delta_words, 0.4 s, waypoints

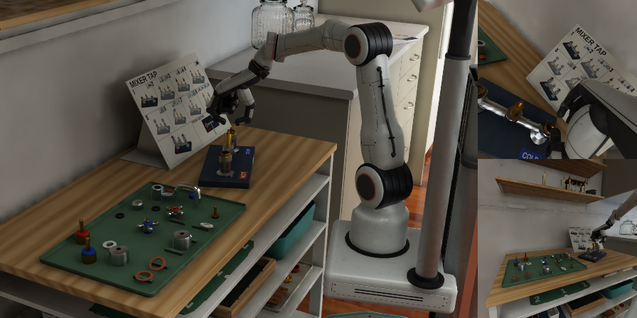R -16 748 1993, 0 100 0, -98 0 19, 13, tips 24 42 154, 25 91 156, 9 62 100, -14 58 88, -31 58 79. Base. Camera 857, 1 40 92, 100 -1 0

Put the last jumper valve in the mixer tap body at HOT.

R left 1 up 9 near 1 tipaway 0t500501501i500500500m499500505r500500505l500500502 B500500500
